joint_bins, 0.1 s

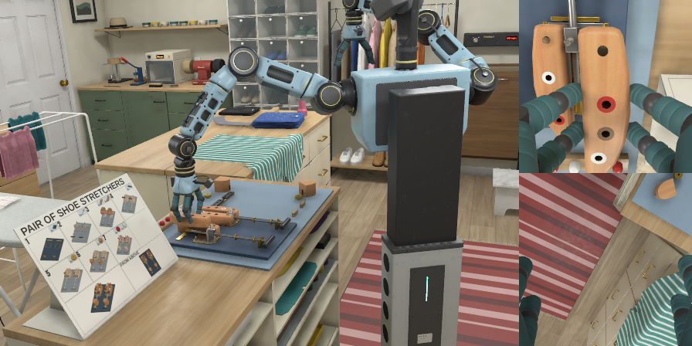R joints 134 -13 -120 36 147 -105 -45, 468 62 1375, 0 0 -100, 0 100 0, 112, tips 19 -66 131, 19 66 131, -19 66 131, -19 -66 131. L joints -19 122 -93 86 -147 -40 -145, 9 701 993, 0 1 -100, -88 47 0, 32, tips 19 24 130, 19 -24 130, -19 -24 130, -19 24 130. Torso joints 828. Base. Camera -1503 590 1605, 95 -7 -31, -9 -99 -5

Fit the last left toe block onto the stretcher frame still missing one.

128 128 128 128 128 128 128 255 128 128 128 128 128 128 128 128 128 128 128 128 127 128 130 129 128 129 129 39 128 128 128 128 128 128 128 128 128 128 128 128 128 128 128 128
